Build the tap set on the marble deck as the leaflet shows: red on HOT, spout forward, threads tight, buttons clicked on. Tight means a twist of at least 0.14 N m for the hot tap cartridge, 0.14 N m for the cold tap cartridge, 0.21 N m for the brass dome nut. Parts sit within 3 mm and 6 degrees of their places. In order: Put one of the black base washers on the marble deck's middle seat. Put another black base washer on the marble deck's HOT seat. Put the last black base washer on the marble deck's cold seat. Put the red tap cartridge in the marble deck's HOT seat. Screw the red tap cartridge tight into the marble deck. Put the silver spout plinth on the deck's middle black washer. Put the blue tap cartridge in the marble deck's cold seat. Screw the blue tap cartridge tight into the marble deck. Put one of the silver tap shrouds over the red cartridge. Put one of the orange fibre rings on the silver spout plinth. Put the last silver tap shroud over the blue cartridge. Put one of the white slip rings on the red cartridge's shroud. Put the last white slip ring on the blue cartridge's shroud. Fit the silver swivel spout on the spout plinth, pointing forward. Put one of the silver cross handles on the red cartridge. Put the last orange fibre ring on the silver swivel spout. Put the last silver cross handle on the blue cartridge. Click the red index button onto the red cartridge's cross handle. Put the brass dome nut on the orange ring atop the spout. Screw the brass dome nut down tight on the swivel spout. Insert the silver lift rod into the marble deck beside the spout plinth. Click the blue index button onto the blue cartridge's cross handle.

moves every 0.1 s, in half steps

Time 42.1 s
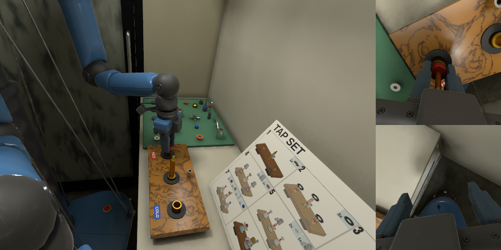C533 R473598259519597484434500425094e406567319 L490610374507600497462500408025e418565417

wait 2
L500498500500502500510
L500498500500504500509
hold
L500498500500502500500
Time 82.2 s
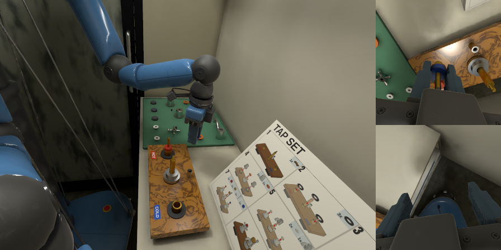C533 R473598259519597484434500425094e406567319 L511595370500600501462501407025e442555405

L478498396498518499500
L478498396500516500500
L478498396500516500500
L479498394498518499500
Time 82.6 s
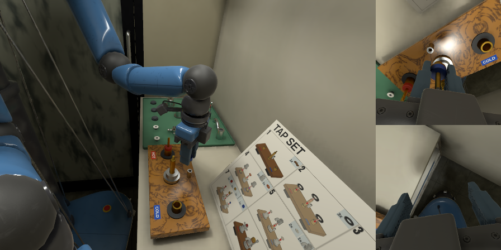C533 R473598259519597484434500425094e406567319 L505595344500600501449501414025e444549393

L480502398498518499500
L482518411498514499500
L485536429498512499500
L490546455
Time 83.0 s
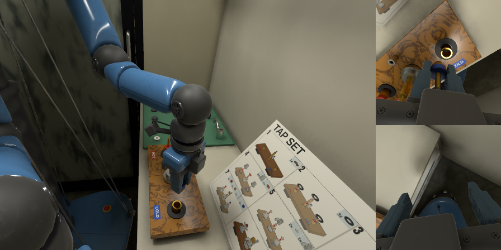C533 R473598259519597484434500425094e406567319 L501599324500600501439501421025e446542382

L497544482498504499500
L501526496
L501508502
hold
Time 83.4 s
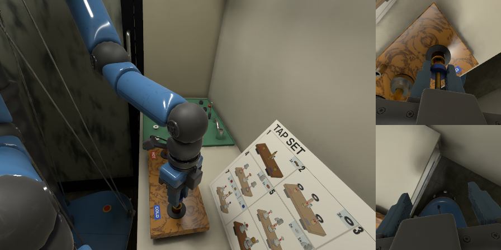C533 R473598259519597484434500425094e406567319 L501605321500600500438500422025e446540380

L499500502
L500502500
L500510500
L500518500
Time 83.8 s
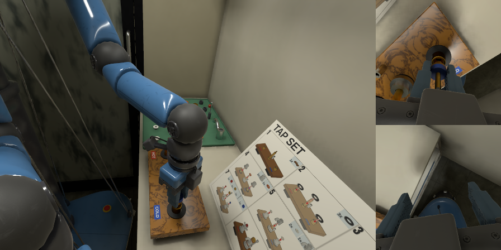C533 R473598259519597484434500425094e406567319 L501606322500600500438500422025e446540380

L498522499
L500518500500506500500
L500510500500546500500
L500502500500588500500
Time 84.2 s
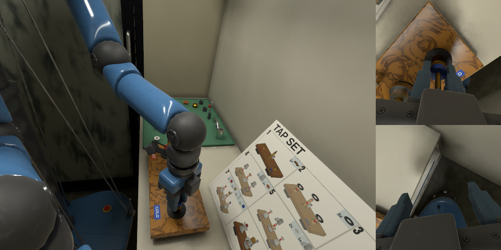C533 R473598259519597484434500425094e406567319 L501610321500600500427500432025e447539379

L500498500500604500500
L500498500500606500500
L500498500500608500500
L500498500500608500500
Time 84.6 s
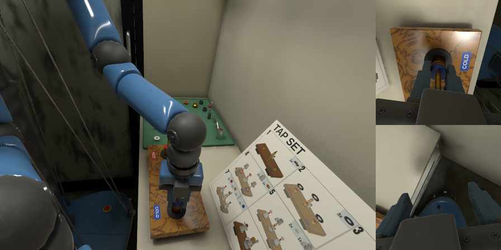C533 R473598259519597484434500425094e406567319 L501611322500600500400500496025e447539379

L500500500500608500500
L498500499500608500500
L498498499500608500500
L498498499500610500500
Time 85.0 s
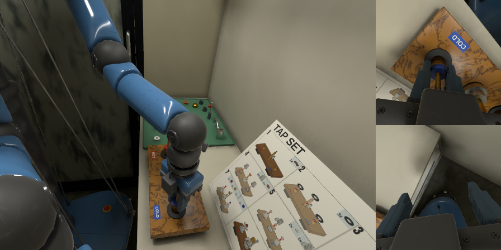C533 R473598259519597484434500425094e406567319 L501611321500600500437500578025e447539379

L498500499500610500500
L498498501500608500500
L498500501500608500500
L498498501500600500500
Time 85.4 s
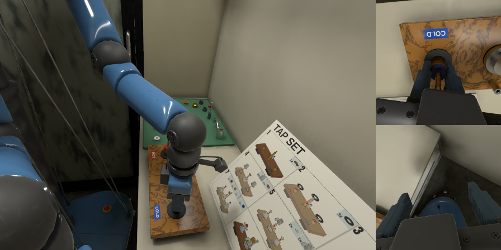C533 R473598259519597484434500425094e406567319 L501611321500600500516500599025e447539379

L498498501500562500500
hold
hold
L498498501500500500500
hold
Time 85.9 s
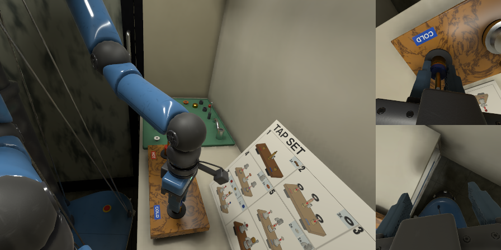C533 R473598259519597484434500425094e406567319 L501611321501600500543500590025e447539379

L498500501500500500510
L498500501500500500509
L498500501500494500500
L499498502500458500500
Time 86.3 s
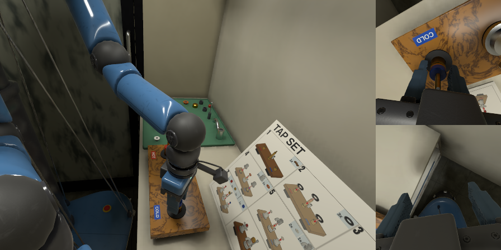C533 R473598259519597484434500425094e406567319 L501611321501600500537500593035e447539379

L500498500500418500500
L500500500500400500500
L500500500500398500500
L500498500500400500500
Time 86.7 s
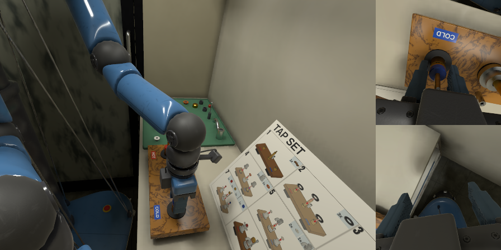C533 R473598259519597484434500425094e406567319 L501611321500600500473500596034e447539379

L500498500500400500500
L500500500500400500500
L499500502500400500500
L500498500500400500500
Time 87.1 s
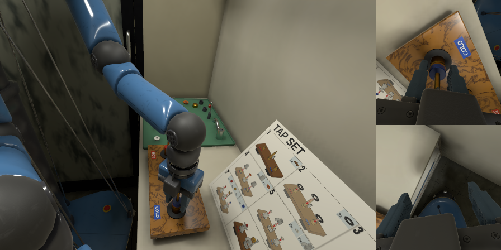C533 R473598259519597484434500425094e406567319 L501611322500600500409500542034e447539379

L500500500500400500500
L500500500500398500500
L500500500500398500500
L500498500500400500500
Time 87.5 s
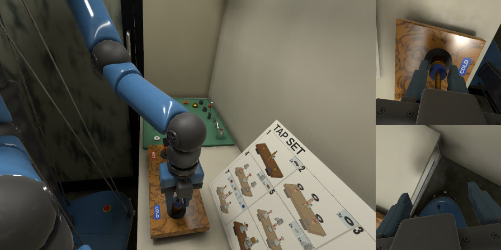C533 R473598259519597484434500425094e406567319 L501611321500600500403500475034e447539379

L500498500500400500500
L499500502500400500500
L499500502500400500500
L500500500500400500500
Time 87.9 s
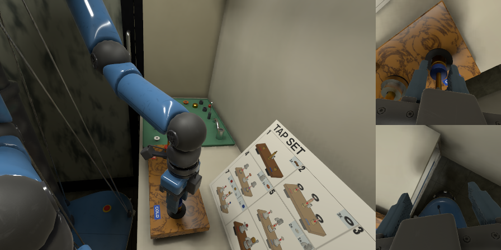C533 R473598259519597484434500425094e406567319 L501611322500600500456500410034e447539379

L500498500500400500500
L498498499500400500500
L498500499500400500500
L500500500500400500500
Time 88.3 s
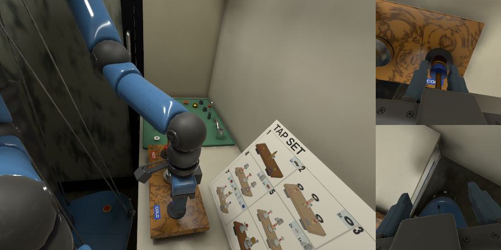C533 R473598259519597484434500425094e406567319 L501611321500600500531500405034e447539379

L500500500500400500500
L500500500501400498500
L500500500501400498500
L500498500500398500500
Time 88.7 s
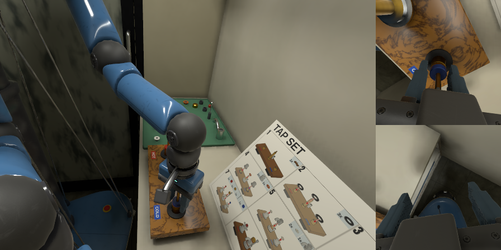C533 R473598259519597484434500425094e406567319 L501611321500600500588500453034e447539379

L500498500500398500500
L500500500500400500500
L499500502500406500483
L499498502500436500500
